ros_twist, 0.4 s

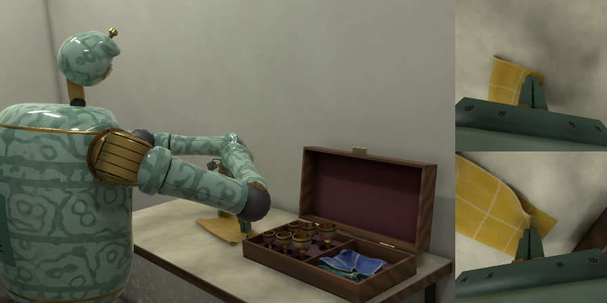R 513 -84 27, 3 -1 -100, 59 -80 3, 2. L 566 97 26, -25 4 -97, 95 -16 -26, 2. Base. Camera -420 -1295 586, 58 79 -21, 79 -61 -8

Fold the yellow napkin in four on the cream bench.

right_twist: {linear: {x: 0.001, y: 0.000, z: -0.007}, angular: {x: 0.00, y: 0.00, z: 0.00}}
right_gripper: {position: 0.017}
left_twist: {linear: {x: 0.004, y: -0.001, z: -0.002}, angular: {x: 0.00, y: 0.00, z: 0.00}}
left_gripper: {position: 0.012}
cmd_vel: {linear: {x: 0.000, y: 0.000}, angular: {z: 0.000}}
